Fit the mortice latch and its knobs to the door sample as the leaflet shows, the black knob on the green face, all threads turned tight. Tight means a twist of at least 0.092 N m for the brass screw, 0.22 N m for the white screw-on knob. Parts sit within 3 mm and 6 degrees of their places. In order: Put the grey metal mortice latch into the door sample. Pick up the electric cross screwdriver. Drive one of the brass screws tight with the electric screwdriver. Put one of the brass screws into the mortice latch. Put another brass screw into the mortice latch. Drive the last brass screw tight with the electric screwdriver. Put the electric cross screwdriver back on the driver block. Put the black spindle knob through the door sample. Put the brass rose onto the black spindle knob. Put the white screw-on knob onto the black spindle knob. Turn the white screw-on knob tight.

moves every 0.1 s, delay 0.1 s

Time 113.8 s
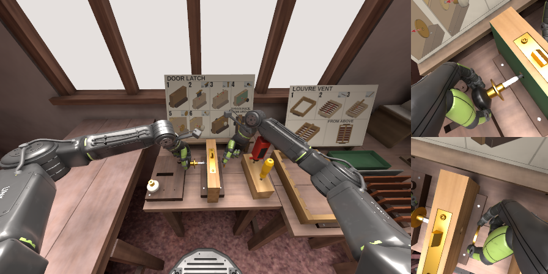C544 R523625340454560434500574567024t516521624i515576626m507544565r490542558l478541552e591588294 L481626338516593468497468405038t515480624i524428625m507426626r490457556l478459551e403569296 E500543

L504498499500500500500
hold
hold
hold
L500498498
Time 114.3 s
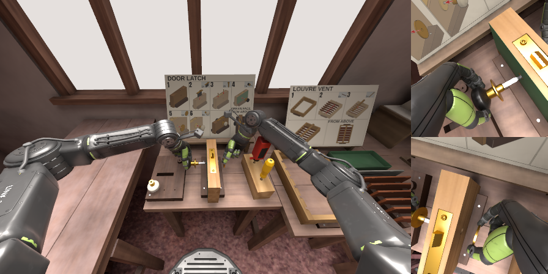C544 R523625340454560434500574567024t516521624i515576626m507544565r490542558l478541552e592588294 L482626338515593468498468405038t513480624i523428625m506426626r490457556l478459551e404569297 E500543

L496498498
L494499498
L493499499
L495499499
L497498499
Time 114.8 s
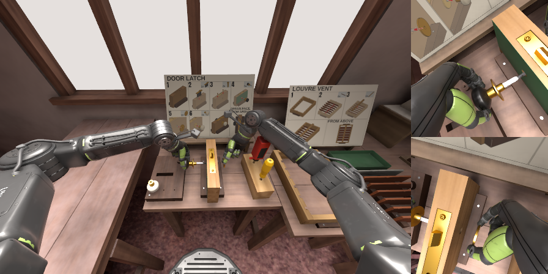C544 R523625340454560434500574567024t516521624i515576626m507544565r490542558l478541552e591588294 L480626338516593468498468405038t515480624i524428625m507426626r490457556l478459551e401569295 E500543

hold
hold
hold
L504499500
L508499500
L509499500
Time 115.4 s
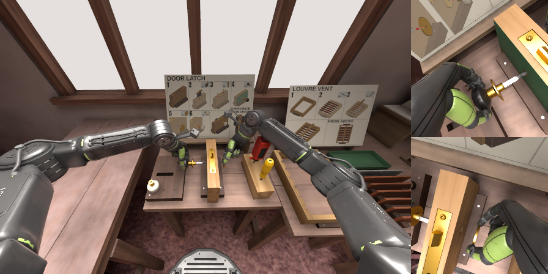C544 R523625340454560434500574567024t516521624i515576626m507544565r490542558l478541552e591588294 L479626338516593468498468405038t515480624i524428625m507426626r490457556l478459551e402569295 E500543

L507499500
L504498499500500499500
L504498498
hold
hold
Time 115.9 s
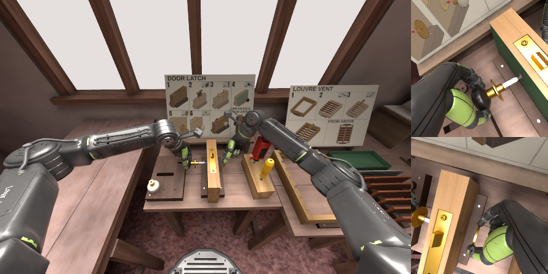C544 R523625340454560434500574567024t516521624i515576626m507544565r490542558l478541552e592588294 L482626338516593468498467405038t514480624i523428625m506426626r490457556l478459551e404569296 E500543

L500498498
L496499498
L494500499
L493500499
L495499499e497495499
